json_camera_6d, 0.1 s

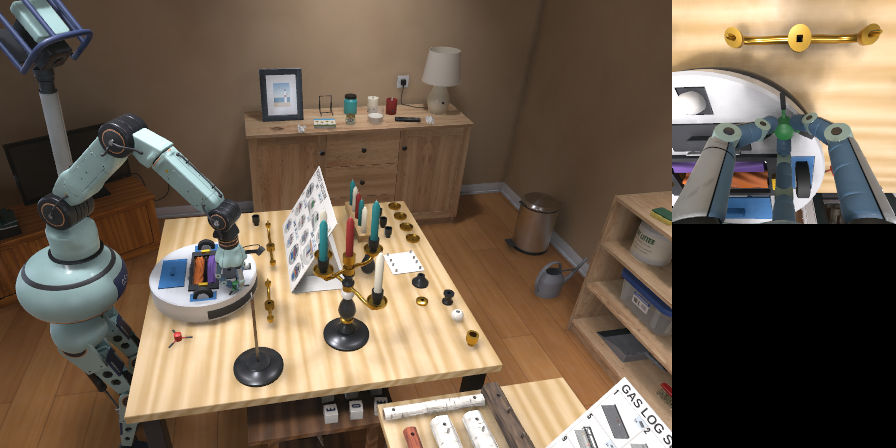R -316 184 1540, 1 83 55, -37 52 -77, 17, tips 0 -16 147, 15 7 147, -14 8 146. Base. Camera 1080, 2 -85 -53
{"arm": {"position": [-0.316, 0.184, 1.540], "rotation": [0.929, 0.198, -0.313, -0.371, 0.517, -0.772], "gripper": 0.017, "thumb": [0.000, -0.016, 0.147], "index": [0.015, 0.007, 0.147], "middle": [-0.014, 0.008, 0.146]}, "base": [0.000, 0.000, 0.000]}

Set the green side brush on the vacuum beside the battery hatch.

{"arm": {"position": [-0.316, 0.184, 1.540], "rotation": [0.929, 0.198, -0.314, -0.371, 0.517, -0.772], "gripper": 0.002, "thumb": [0.000, -0.013, 0.145], "index": [0.008, 0.005, 0.144], "middle": [-0.007, 0.005, 0.143]}, "base": [0.000, 0.000, 0.000]}
